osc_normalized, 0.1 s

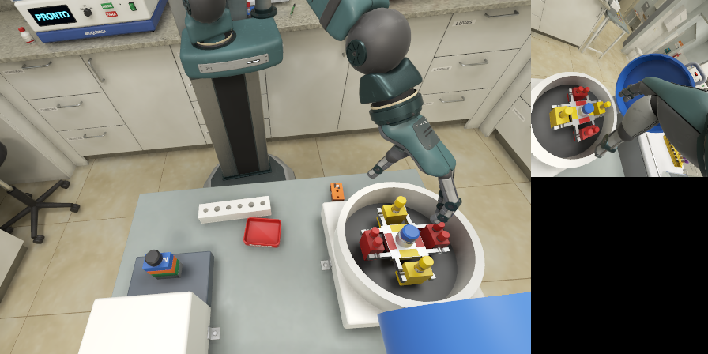R 691 297 284, 9 -9 -99, 83 55 2, 96, tips 15 -12 123, 24 105 124, 7 106 126. Base. Camera 900 64 669, -60 2 -80, 15 99 -8

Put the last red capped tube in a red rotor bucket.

[-0.040, 0.032, 0.071, 0.029, 0.039, -0.051, -1.00, 0.000, 0.000, 0.000, 0.000, 0.000, 0.000, 0.000, 0.000, 0.000, 0.000, 0.000, 0.000]
